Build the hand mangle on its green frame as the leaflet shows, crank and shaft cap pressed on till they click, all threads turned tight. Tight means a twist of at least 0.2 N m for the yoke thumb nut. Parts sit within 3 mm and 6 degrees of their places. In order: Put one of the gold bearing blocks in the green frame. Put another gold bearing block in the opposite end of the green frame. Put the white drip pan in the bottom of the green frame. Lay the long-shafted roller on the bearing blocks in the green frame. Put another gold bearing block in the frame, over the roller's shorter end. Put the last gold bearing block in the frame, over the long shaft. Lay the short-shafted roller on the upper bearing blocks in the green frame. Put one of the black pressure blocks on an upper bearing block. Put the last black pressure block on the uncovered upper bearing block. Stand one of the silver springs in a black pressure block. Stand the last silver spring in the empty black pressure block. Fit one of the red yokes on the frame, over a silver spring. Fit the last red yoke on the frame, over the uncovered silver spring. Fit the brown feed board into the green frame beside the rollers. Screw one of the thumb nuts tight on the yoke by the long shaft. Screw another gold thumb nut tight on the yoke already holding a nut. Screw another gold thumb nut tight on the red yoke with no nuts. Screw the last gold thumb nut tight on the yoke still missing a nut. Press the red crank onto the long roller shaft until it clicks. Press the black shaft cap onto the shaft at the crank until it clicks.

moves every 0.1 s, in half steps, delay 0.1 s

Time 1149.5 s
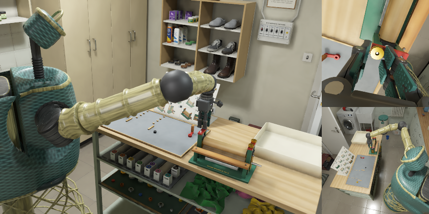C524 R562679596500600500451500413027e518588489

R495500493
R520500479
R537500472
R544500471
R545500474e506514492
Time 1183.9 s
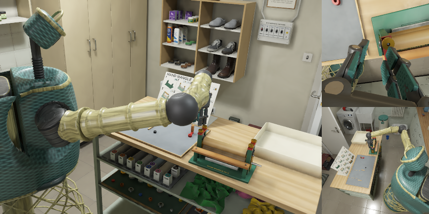C524 R558674599500600500558500418036e525607486

R488530588501466498500e517514581
R491550588500466500500e515522580
R490564585500464500500e515530580
R491570583502464501500e513536579
R492570581503464499500e511540578
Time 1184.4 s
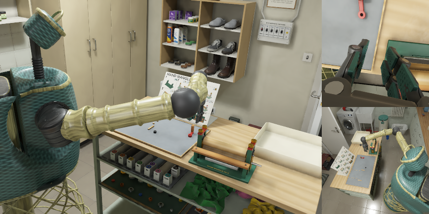C524 R555685623500600499581500442036e530613509

R492568577501466498500
R492566572501470498500
R494558551500480500500
R496546525e502528522
R499526506
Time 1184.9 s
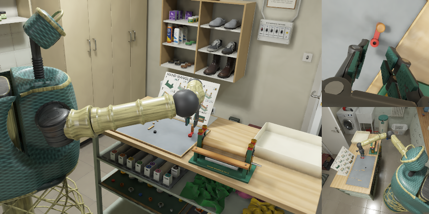C524 R553703640500600499593500464036e531622525

hold
hold
hold
R499520497
R501540494
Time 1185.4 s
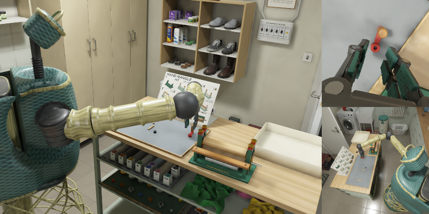C524 R553705641500600500593500464036e531623525

R500552496
R500550500e504528497
R500546500e504532500
R500540500501500498500
R498524499
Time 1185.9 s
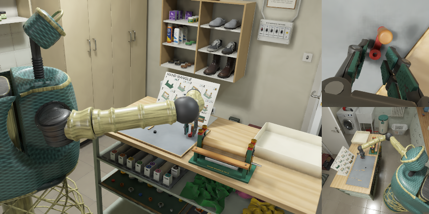C524 R554718640500600500593500464036e532630526

hold
hold
R500500500500500500474
hold
hold
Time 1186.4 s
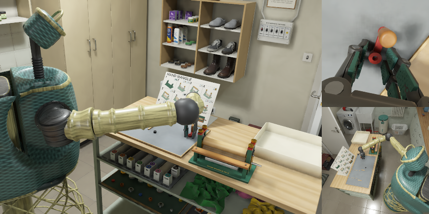C524 R553720640500600500593500464025e532630526

hold
hold
hold
R492474498500502500500
R481448493500506500500
R464426483500516500500e496456469
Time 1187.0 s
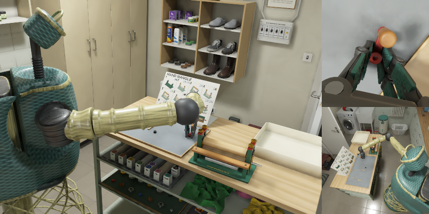C524 R552717639500600500593500462021e532626524

R446420474500528500500e495454457
R441418470500534500500e493448458
R439418470499536502500e489442460
R437418470499536502500e488446462
R437416470499536502500e487448460
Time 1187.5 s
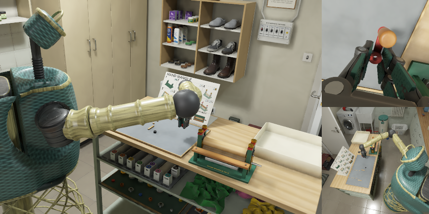C524 R538696632501600500579500439021e529612513

R438416468499536502500e485448463
R439418470499536502500e483446468
R438418472499536502500e481448468
R442422472500534500500e480452469
R452436475500526500500
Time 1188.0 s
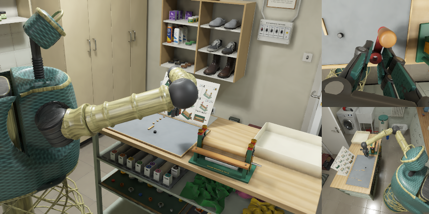C524 R521674624501600500555500416021e525599504

R464452482499520502500
R481474493499512502500
hold
hold
hold
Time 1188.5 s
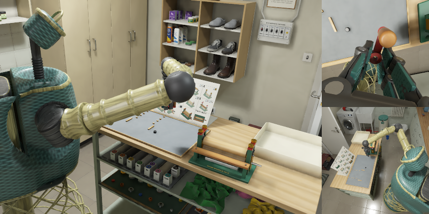C524 R515666621500600500544500410021e522594502

B500500499
B500500495
B500500486
B500500476
R500498496 B500500466
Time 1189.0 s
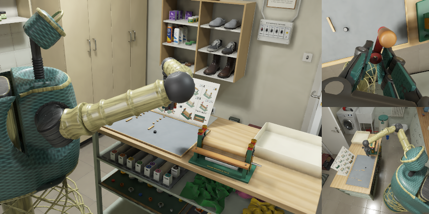C524 R517666617500600500542500409021e520594495

B500500458
B500500449
B500500442
R499498497 B500500435
B500500429
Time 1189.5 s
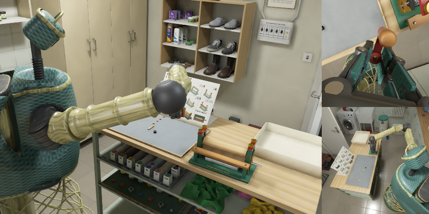C524 R527666587500600500524500403021e506594464

B500500425
R500500500 B500500422
B500500419
B500500418
B500500420
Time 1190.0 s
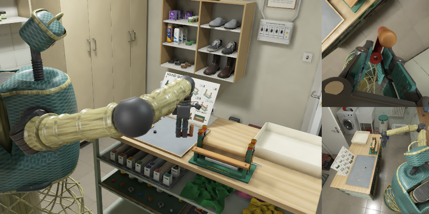C524 R531666537500600500495500400021e475594425

B500500421
B500500424
B500500429
R499498502 B500500435
B500500441
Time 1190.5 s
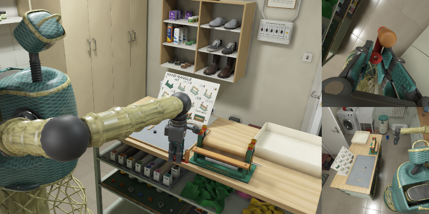C524 R520666489500600500468500405021e436594399

B500500448
B500500455
R501500503 B500500465
R503500504 B500500475
B500500485
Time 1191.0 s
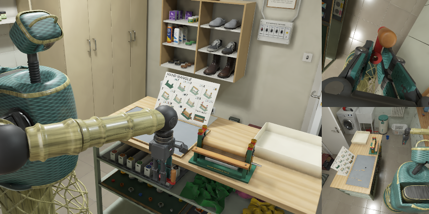C524 R507666464500600500452500412021e413594389

R502498505 B501500494
B505500499
B513500501
B522500501
B530500500
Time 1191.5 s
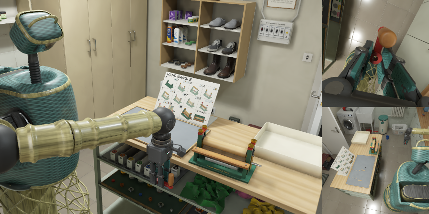C524 R509665460500600500451500413021e416594387

B538500500
R502500501 B545500500
B551500500
B557500500
B562500500
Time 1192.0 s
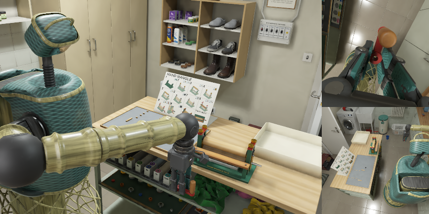C524 R531666450500600500451500413021e439594376

B565500500
B566500500
B567500500
B567500500
B565500500
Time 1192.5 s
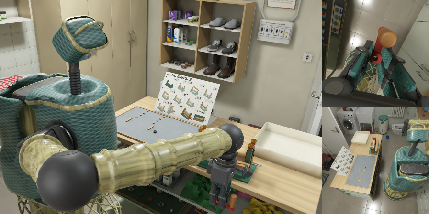C524 R562666434500600500450500413021e471594360

B562500500
B558500500
B552500500
B546500500
B539500501
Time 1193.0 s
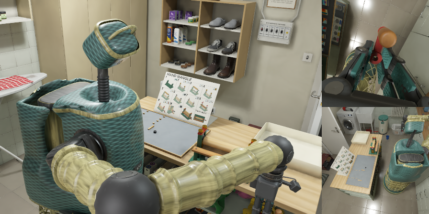C524 R591666421500600500450500413021e498594347

B532500501
B524500500
B515500500
hold
B501500506
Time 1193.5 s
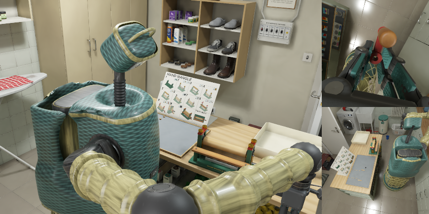C524 R603666415500600500451500413021e508594342

B499500517
B499500530
R505502503 B500500541
B500500551
R500498504 B499500560
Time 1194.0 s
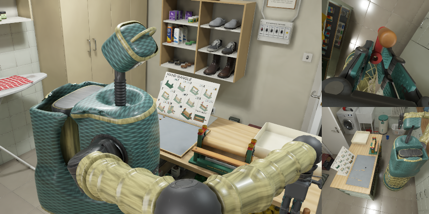C524 R611666430500600500460500409021e527594350

R500498504 B499500567
B500500573
B500500576
B500500578
B500500578
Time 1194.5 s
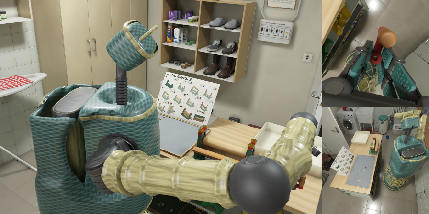C524 R625666473500600500485500401021e566594375

B500500575
B500500570
B500500563
B500500555
R498498499 B501500545
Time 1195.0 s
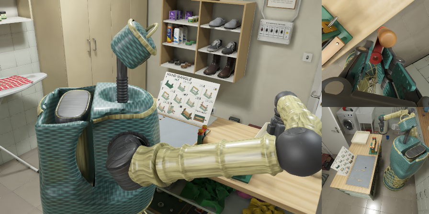C524 R626666518500600500511500401021e595594406

B501500535
R499500497 B500500523
B500500511
R498496495
hold
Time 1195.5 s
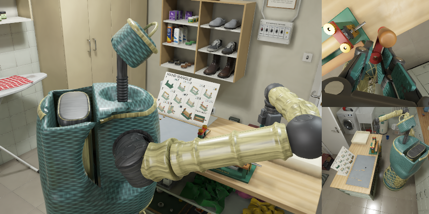C524 R624666534500600500521500402021e602594417

R500500500
hold
hold
hold
R504496502499506506500
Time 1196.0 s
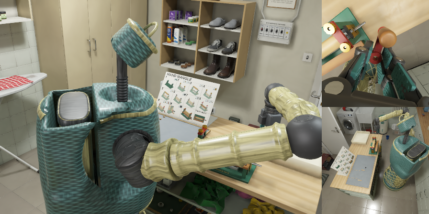C524 R624666534500600500521500402021e602594416

R509496505498512512500
R512510508499518520500
R510524507498522526500
R511530506498522530500e522538518
R512530506498520530500e523544516
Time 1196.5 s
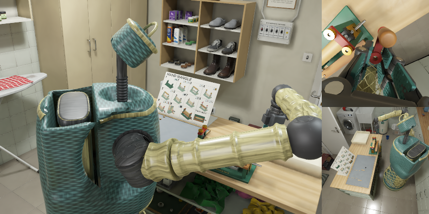C524 R627669535483599500506501400021e605599420

R510530507499518533500
R510530507502516535500
R510530507504514536500
R510530507502514535500e520556513
R510530507504514536500e520562510
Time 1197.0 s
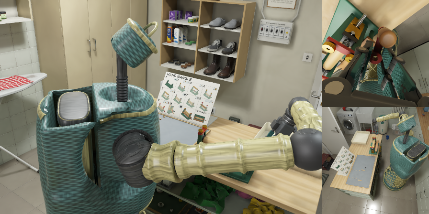C524 R630677537453588505490501400021e611612424

R511530510507514535500e518562509
R512530508507514535500
R510530507507514535500
R510530507507514535500
R512530508509514534500
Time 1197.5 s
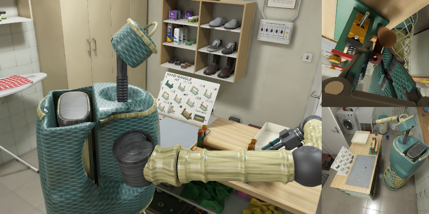C524 R633685539428567517477501403021e615628427

R512530508509514534500e508570502
R510528507511514535500
R512528508512514533500
R512528508512514533500
R509528509512514533500
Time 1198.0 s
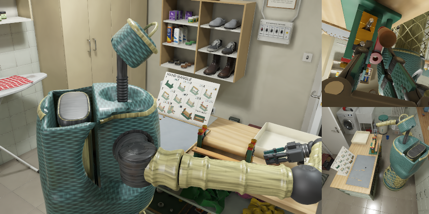C524 R637693541414539533465501406021e616646428

R512528508515514532500
R512528508515516532500
R510530507515514532500e494574499
R508536506513512527500e494570503
R506540505510508519500e493556505
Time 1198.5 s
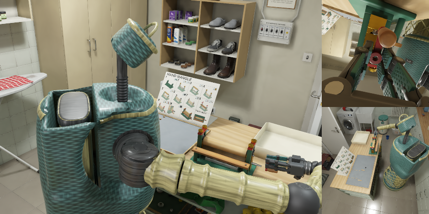C524 R640701543412507547453501412021e615664428

R503536504504504509500e497534510
R501532503501502503500e498522508
R499522502
R499516502
R500508500
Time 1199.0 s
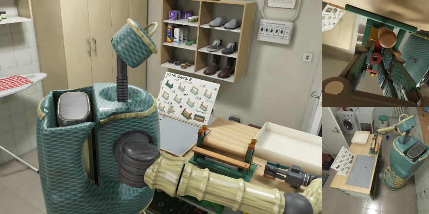C524 R641709543413500550450500413021e615670430

R498504499
R498502499
hold
R499500502
hold
hold
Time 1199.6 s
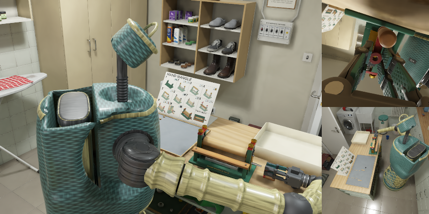C524 R641711543413500550450500413021e615670430

hold
R495496506
R488494510
R486496511
R485498508
R487498507
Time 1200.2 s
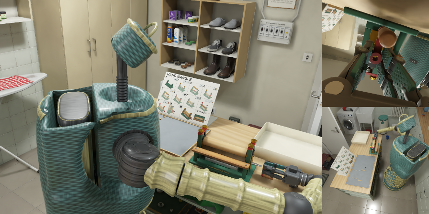C524 R638710545413500550450500413021e615669430

R490500506
R490500506
R490498506
R494498503
hold
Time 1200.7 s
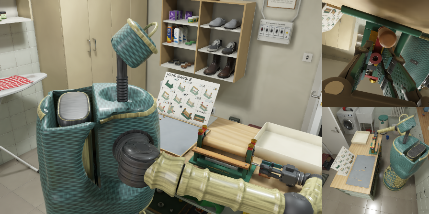C524 R636710546413500550450500413021e615669429

hold
R494498503
R487498507
R484498510
R485500508
R485500508
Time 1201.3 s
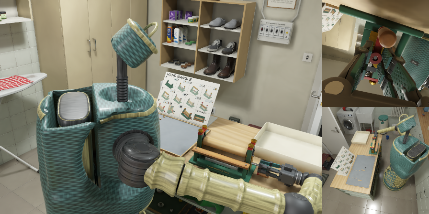C524 R633710548413500550450500413021e615669429

R485498508
R486498509e500506500
R484498510e500506500
R484498510e500502500
R484498510e500502500
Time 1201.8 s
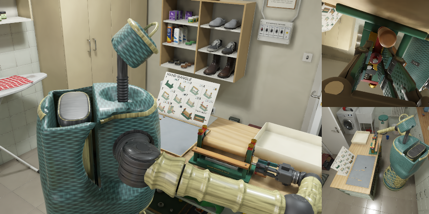C524 R632710548413500550450500413021e614670428

R483498511
R483498511500498500500
hold
hold
R490498506
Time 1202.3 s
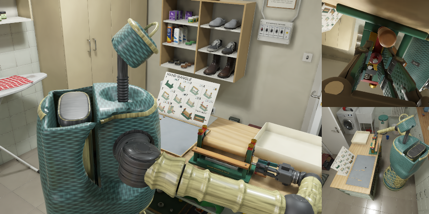C524 R632710549413500550450500413021e614670428

R497498501
R504498497
R506498497
hold
hold
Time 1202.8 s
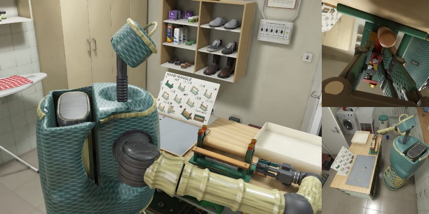C524 R632710548413500549451500413021e614670429

hold
R498500499
R497500501500500500515
R496500503
R496498503
hold
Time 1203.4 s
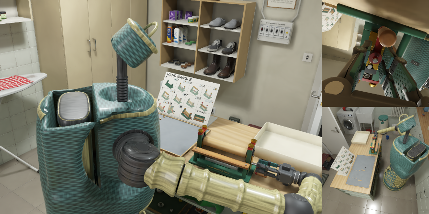C524 R632710548413500550450500413036e614670429

R500500500
hold
hold
hold
hold
R500472500
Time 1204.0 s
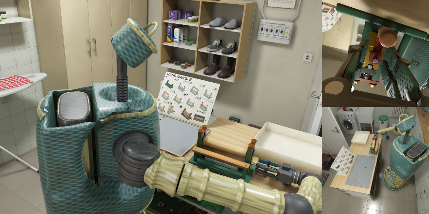C524 R632710548413500549451500413036e614670429

R500442500e501472485
R499410502e503456481
R499394502e503450481
R500388500499500497500e503446481
R497390501497498496500e501446485
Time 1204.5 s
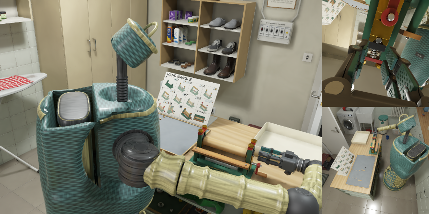C524 R632687548413501549451500413036e615658424

R493402505495496493500
R487420511494494486500
R479454518490490477500
R476480521486486470500
R476494521485486468500
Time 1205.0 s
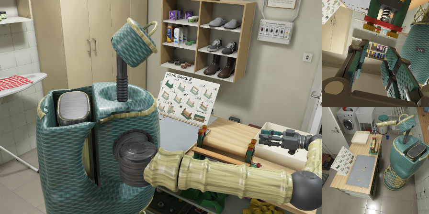C524 R628669552411519542457501410036e616641426

R476496521485486468500
R476496519486486466500e500448530
R476496521486486466500
R476496521489486465500
R476494521492486464500
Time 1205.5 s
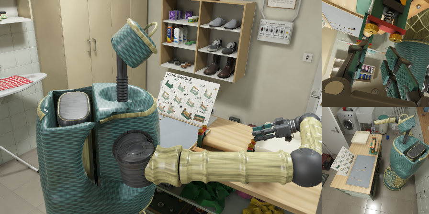C524 R621669557418551526470501405036e616626434

R476496521492486464500
R476496519489486465500
R477494522492486464500e490442533
R476494521492486464500e488446528
R476494521494486463500e486446527
